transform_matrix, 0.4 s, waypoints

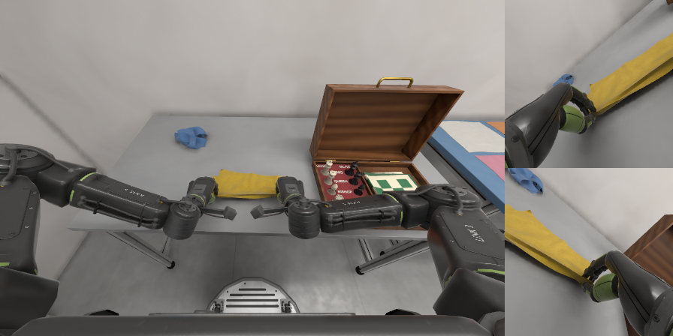R 417 -99 26, 30 -1 -95, 95 -1 30, 0, tips 16 41 123, 24 56 125, 6 55 125, -10 43 56, -22 42 51. L 416 137 25, 30 0 -95, -95 1 -30, 0, tips 16 -43 122, 23 -55 125, 6 -53 124, -10 -43 56, -22 -41 51. Base. Head 0 49. Camera 100 0 532, 66 0 -75, 0 -100 0
right matrix: 0.010 0.952 0.305 0.417 1.000 -0.009 -0.007 -0.099 -0.004 0.305 -0.952 0.026; gripper: 0.000; thumb: 0.016 0.041 0.123; index: 0.024 0.056 0.125; middle: 0.006 0.055 0.125; ring: -0.010 0.043 0.056; little: -0.022 0.042 0.051
left matrix: -0.013 -0.953 0.302 0.416 -1.000 0.013 -0.002 0.137 -0.002 -0.302 -0.953 0.025; gripper: 0.000; thumb: 0.016 -0.043 0.122; index: 0.023 -0.055 0.125; middle: 0.006 -0.053 0.124; ring: -0.010 -0.043 0.056; little: -0.022 -0.041 0.051
base: 0.000 0.000 0.000
head: -0.001 0.850

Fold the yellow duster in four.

right matrix: 0.010 0.953 0.303 0.418 1.000 -0.008 -0.008 -0.100 -0.005 0.303 -0.953 0.028; thumb: 0.017 0.056 0.117; index: 0.022 0.047 0.122; middle: 0.006 0.048 0.120; little: -0.021 0.042 0.052
left matrix: -0.013 -0.954 0.301 0.417 -1.000 0.013 -0.001 0.137 -0.003 -0.301 -0.954 0.028; thumb: 0.017 -0.058 0.116; index: 0.022 -0.046 0.122; middle: 0.006 -0.046 0.121; ring: -0.010 -0.044 0.056; little: -0.021 -0.041 0.051
head: 0.003 0.850
